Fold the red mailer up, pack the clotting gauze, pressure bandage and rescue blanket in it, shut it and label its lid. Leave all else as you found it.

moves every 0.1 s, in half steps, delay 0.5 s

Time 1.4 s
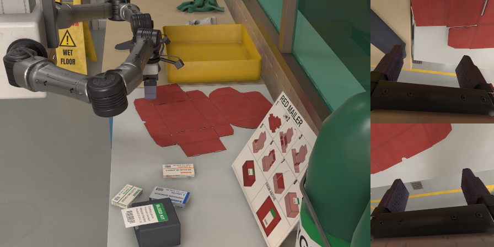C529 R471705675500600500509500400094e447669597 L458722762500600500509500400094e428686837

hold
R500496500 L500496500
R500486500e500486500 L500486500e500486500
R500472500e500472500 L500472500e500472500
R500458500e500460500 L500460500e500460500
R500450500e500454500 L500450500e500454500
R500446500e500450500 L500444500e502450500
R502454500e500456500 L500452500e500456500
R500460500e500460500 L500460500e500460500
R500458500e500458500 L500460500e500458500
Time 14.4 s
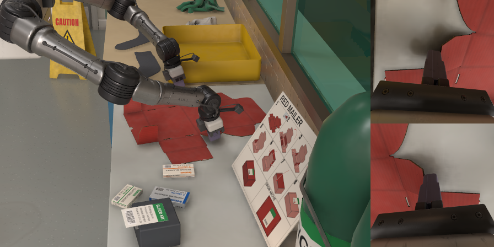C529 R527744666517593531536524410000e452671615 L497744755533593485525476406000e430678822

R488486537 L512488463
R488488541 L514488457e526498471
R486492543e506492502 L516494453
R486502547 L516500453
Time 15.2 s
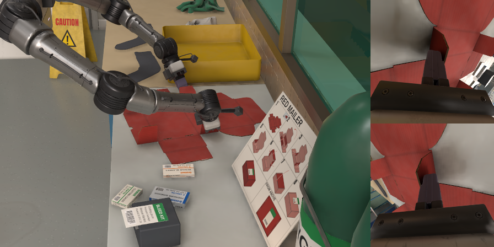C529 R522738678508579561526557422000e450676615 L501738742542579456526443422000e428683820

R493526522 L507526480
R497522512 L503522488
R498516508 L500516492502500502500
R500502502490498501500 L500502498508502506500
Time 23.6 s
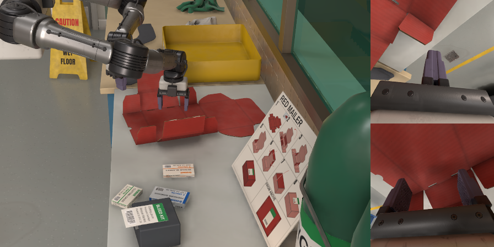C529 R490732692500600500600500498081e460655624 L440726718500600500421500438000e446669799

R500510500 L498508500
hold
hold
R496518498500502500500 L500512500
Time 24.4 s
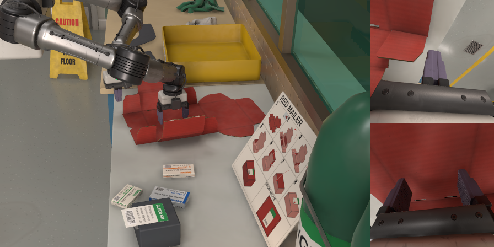C529 R490744694500600500595500532081e460660627 L438735718500600500405500469000e446671797

R502518500
R500520500 L504500502
L506498502
L508496504
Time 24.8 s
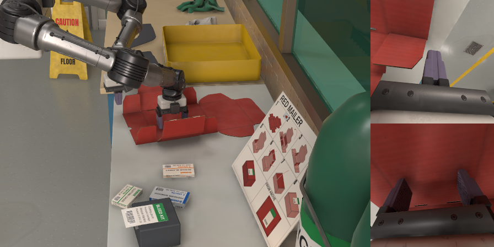C529 R489750693500600500595500530081e459664628 L438740718500600500405500469000e445674796

L510490507
L514482507
L518474507
L524472509
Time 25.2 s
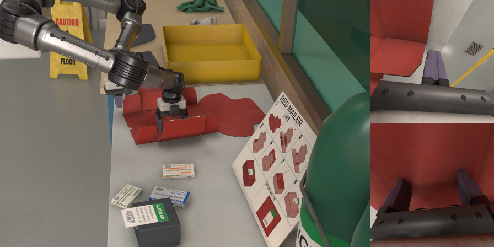C529 R489750693500600500595500530081e459664628 L438742717500600500405500469000e445674797

L529470512
L533470512
R496520500500498500500 L537474514
L541478514
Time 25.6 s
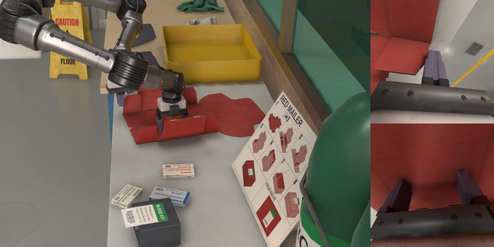C529 R489750693500600500595500530081e459664628 L440739718500600500405499469000e445672798

L543484516
L545490514e504482506
L547496514e504482504
L549504513
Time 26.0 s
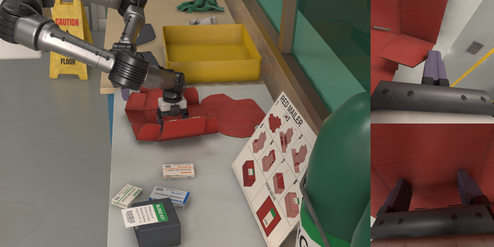C529 R490750693500600500596500529081e459665628 L446734720499600499405499470000e446668800

L547512512
L544520510
L544522510
L547510516502498496500
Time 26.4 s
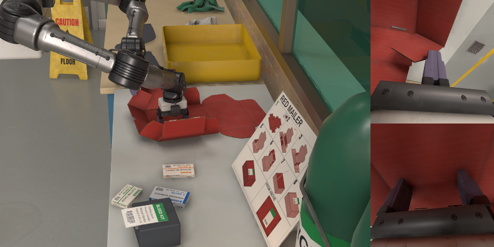C529 R490750693500600500596500529081e459665628 L454730722499600499405499470000e447664802

L555494523504498492500
L574484532505500486500
L594488537505500484500e506476502
Re500504504 L600498539505500484500e506482496
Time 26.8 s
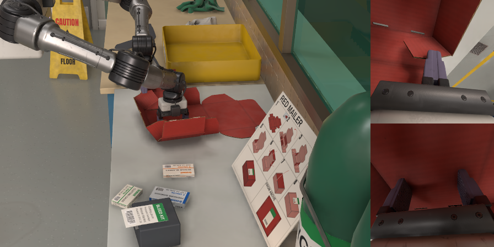C529 R490750693500600500596500529081e459665628 L464730724500600499405500470000e447662802

L602502537505500486500e507486490
L602504537505500486500
L602506537505500484500
L600508535505500484500
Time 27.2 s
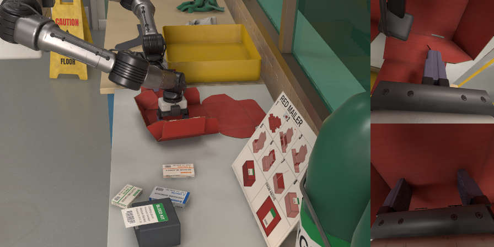C529 R490750693500600500596500529081e459665628 L477728729506600502405507469000e448659802

L594516533505500484500
L569540526505500484500
L535562514505500486500
L510552505503500490500
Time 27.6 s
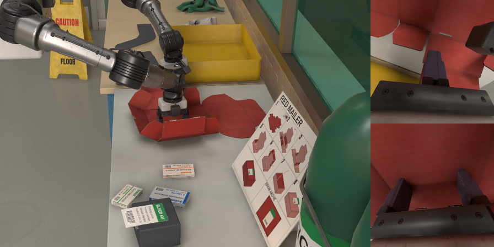C529 R490750693500600500596500529081e459664628 L499729737516599505406517470000e449658799

L500524500
hold
hold
hold
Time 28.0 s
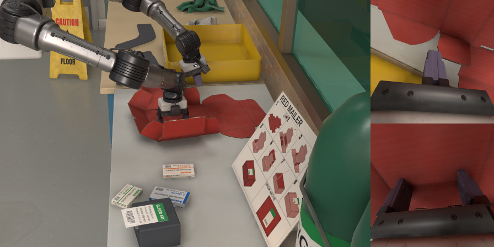C529 R490750693500600500596500529081e459664628 L516734743526596509409528470000e450663794

hold
L494502500
Le502492500
hold
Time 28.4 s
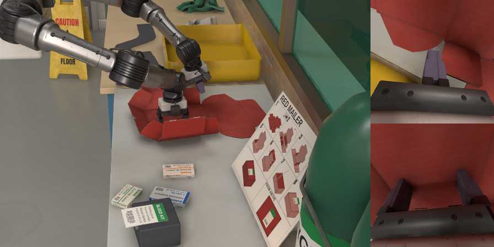C529 R490750693500600500596500529081e459664628 L517738743529595509410531470000e450664793

L498502502
hold
L498504502
L506510496502504500500
L512518493502508500500
L506516494
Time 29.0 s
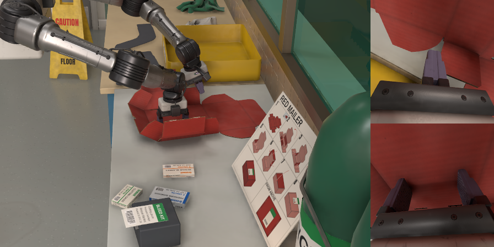C529 R490750693500600500596500529081e459664628 L516738743530595509410531470000e450663793

L496506498
L488498499
L484492497
L480484497
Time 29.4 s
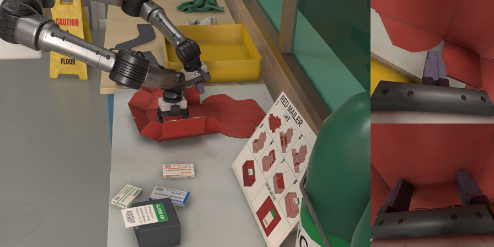C529 R490750693500600500596500529081e459664628 L518740743530595509409531472000e450665791

L476476495
L470470492500502498500
L464470490
L458474490500500498500
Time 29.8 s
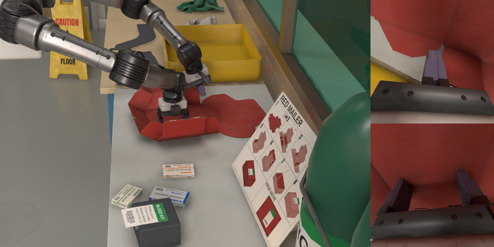C529 R490750693500600500596500529081e459664628 L517740742530595509409531474000e450665791

L455476488500500498500
L451482487502500498500
L449488487502500498500
L449496483500500498500e500492508
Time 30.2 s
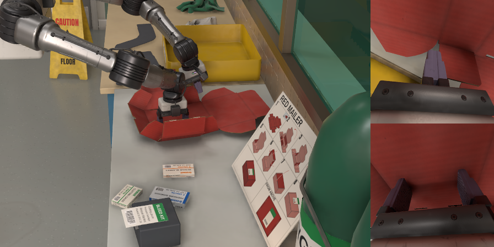C529 R490750693500600500596500530081e459664628 L513735741531595509409532474000e450661796

L449502481500500498500
L447510479500500498500
L447516479500500498500
L449524481
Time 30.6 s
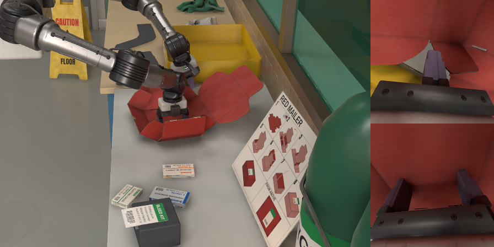C529 R490750693500600500595500530081e459664628 L505730738534594510410535475000e449659800

L455528482502502500500
L469530488
R494514500 L482528495500500500500
R496490500500502500500 L492522502
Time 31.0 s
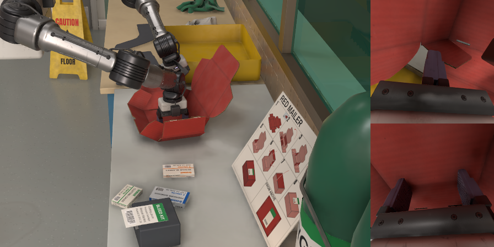C529 R490750693500600500595500530081e459664628 L496729735537592510411538474000e449658801

R496460498500504500485
R483430487500504500500
R461420474500504500500
R434438459e484450431
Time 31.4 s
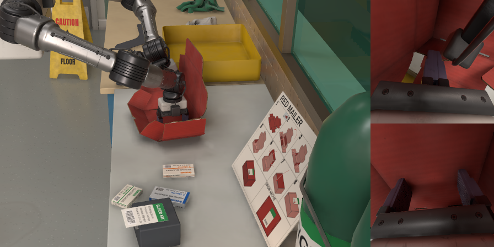C529 R490750693500600500595500530081e459664628 L489732731538592511411539475000e449661800

R421458446
R434476426
R459486412
R489496409
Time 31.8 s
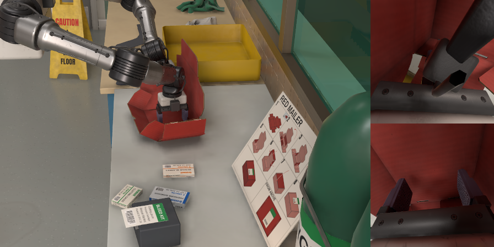C529 R488741692500600500596500528072e459657622 L489733731538592510412539475000e449661800

R506502422
R508504454
hold
R498502500
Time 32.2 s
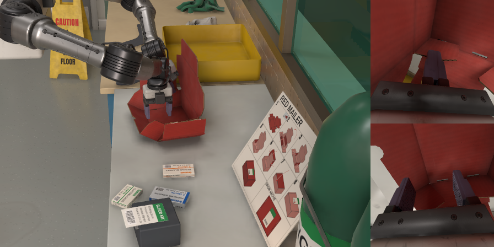C529 R475732679501600500596499527066e452651606 L489733731538592510412539475000e448661800

hold
hold
hold
R496502500
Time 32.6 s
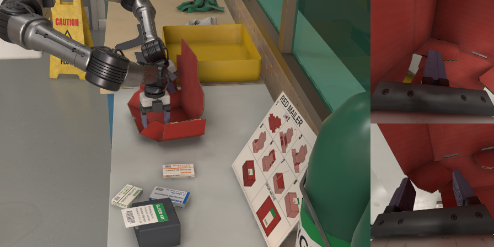C529 R476732666500600500596500527066e447650598 L489733731538592510412539475000e448661800

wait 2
R502498500
R510494503
R520490505
R524492507
R526496507e513492517
R530502510
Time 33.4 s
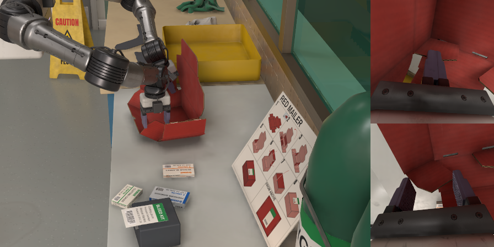C529 R476732666500600500596500527066e448650598 L489733731538592510412539475000e448661800

R535506512
R539508514
R539514514
R539516514
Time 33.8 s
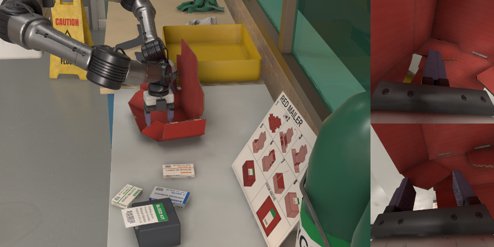C529 R480730668500600500596500527067e449649601 L489733731538592510412539475000e448661800

R537520514
R535522514
R525522513
R515518513
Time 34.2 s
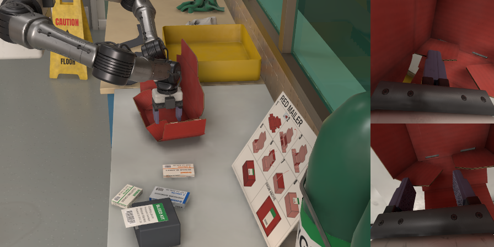C529 R488730670499600500596501527066e453649606 L489733731538592510412539475000e448661800

R503516512
R495518512 L492514502502498502500
L476498499498488504500
R493518510502498500500 L460478498494476506540
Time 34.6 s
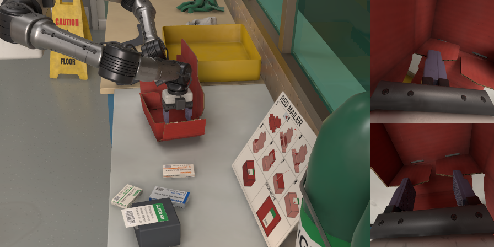C529 R496733673499600500596501527067e455652612 L489733731538592510412539475000e448661800

L454464502492466506540e499490510
R492518502 L464458506492464506540e499486512
L473466515492464506540e497490514
L479474521492462506538
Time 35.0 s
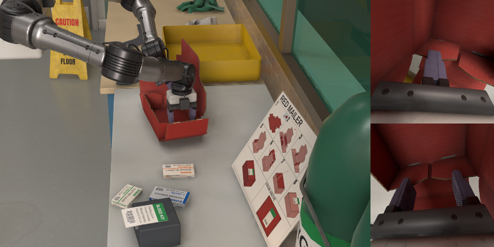C529 R498733674500600499596500527065e456652613 L489732731538592511412540474000e448661800

L481478523492462506500
L481478523490464505500
L481478523490464505500
L483482525492464506500
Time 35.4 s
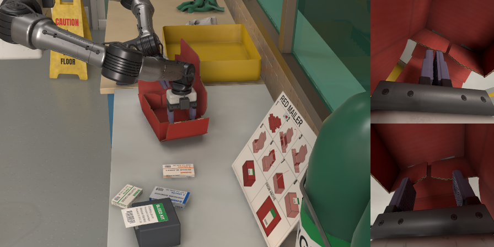C529 R498733675501600500596499527066e456653613 L481725732532594513419534452013e448659803

L485484525492462506500
L485488527492462506500
L484490529492464508500
L486494531492464506500
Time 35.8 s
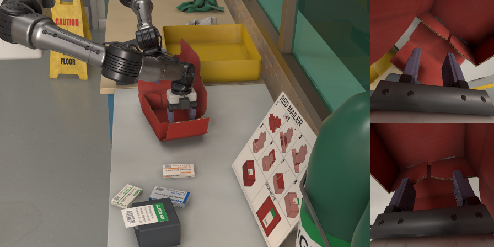C529 R498733675501600500596499527066e456653613 L477720736525596514434527430047e446659808

L488496533492464506500
L488500533492464506500e482502529
L490502536490464505500
L492504536490462505500
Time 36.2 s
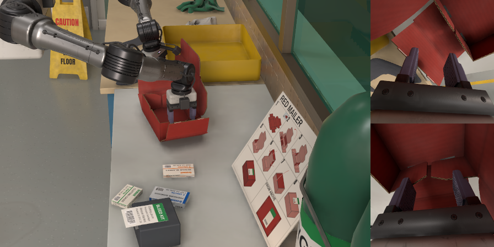C529 R498733675501600500596499527066e456653613 L475717741517598514454520414046e443660813

L490504536492462506500
L490504536492464506500
L490504536492464506500
L490506536492464506500
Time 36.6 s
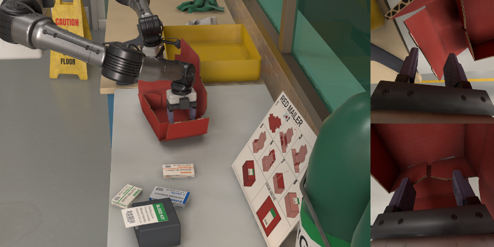C529 R498733675501600500596499527066e456653613 L472716747510599511477513404046e439661820

L492504534492464506500
L492504534492466506500
L495504522494478504500
L495502510
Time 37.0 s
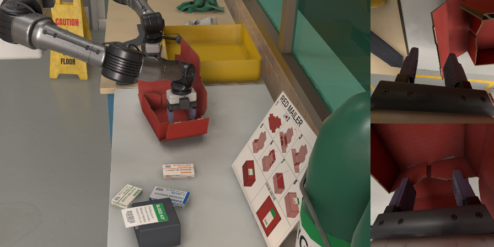C529 R498733675501600500596499527066e456653613 L471717754504600506502506400046e434663826

hold
hold
hold
hold
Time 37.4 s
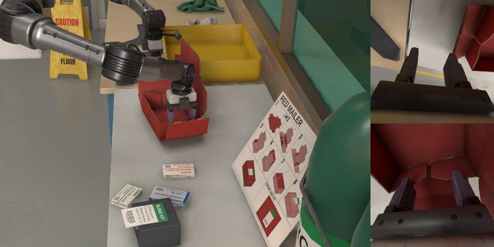C529 R498733675501600500596499527066e456653613 L470718761500600501527501404046e429664832

L498500502
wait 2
L484530503500494500500
L474556505500488500500e486522505
L476560499500490500500
L495536490
L508512470
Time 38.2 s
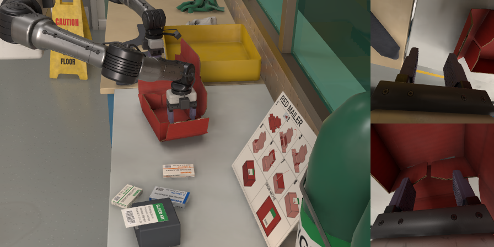C529 R498733675501600500596499527066e456653613 L470717761500600500528500404046e429664832

L514492455
L517484449
L515486451
L522486433
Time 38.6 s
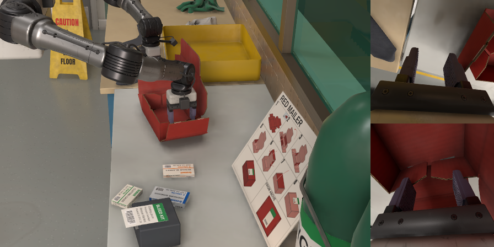C529 R498733675501600500596499527066e456653613 L467727761500600500533500406046e427669831

L529484409
L531492399e553500409
L529508411
L519520437
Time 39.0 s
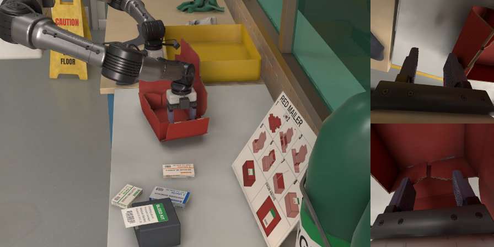C529 R498733675501600500596499527066e456653613 L471725751500600500533500406046e433670824

L510528458
L505528478
L503528486
L500532494
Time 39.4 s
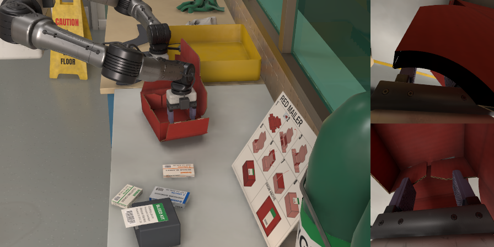C529 R498733675501600501596499527066e456653613 L477723733500600500533500406046e443670807

L498538498
L496544500504500502500
L496548500508500502500
L496550500512500505500
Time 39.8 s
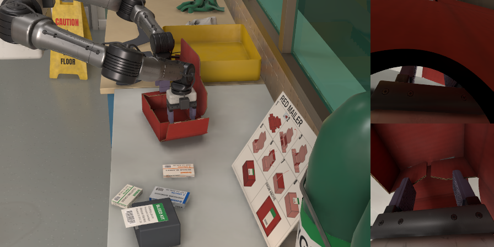C529 R498733675501600501596499527066e456653613 L479729726500600500533500406046e444673800

L496550504514500505494
L496542506512500505500
L493532510508500502482
L491522512
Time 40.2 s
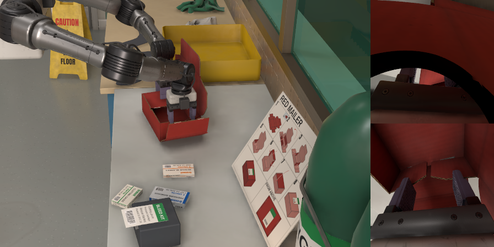C529 R498733675501600501596499527066e456653613 L480736726499600502533502406046e444677797

L491516512500500500490
L491514510502500502490e498500506
L491514512504500502490e500498502
L491514512506500502490
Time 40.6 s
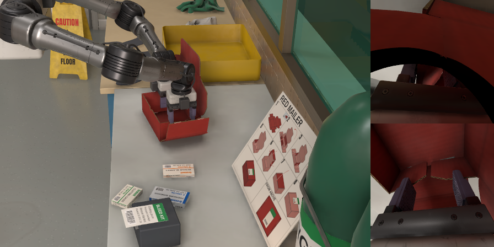C529 R498733675501600501596499527066e456653613 L479744727497599510533510406037e443680793

L491514510506498504490
L492514508502498502490
L494514506498500500490
L494514506496500500491
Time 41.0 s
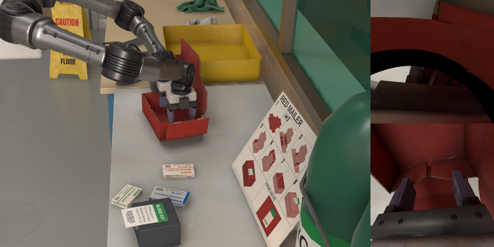C529 R498733675501600501596499528066e456653613 L479744728498600507533507406026e443679795

L494514504494500500492
L494514502492500500494
L494512500492500498495
L494512502494500500495
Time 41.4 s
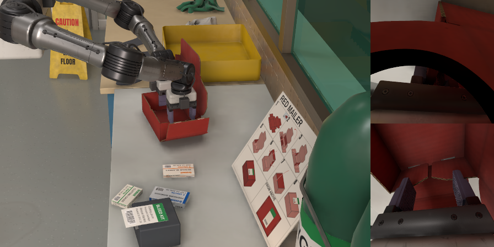C529 R498733675501600501596499528066e456653613 L479744728500600503533503406016e442680798

L494514504496500500495
L494514504500500500500
L494512504502500502500
hold
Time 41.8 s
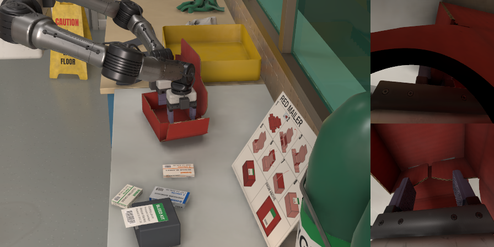C529 R498733675501600501596499528066e456653613 L479744729501600498533498406009e441681800

hold
L494516504500500502508
L494522504
L494528504
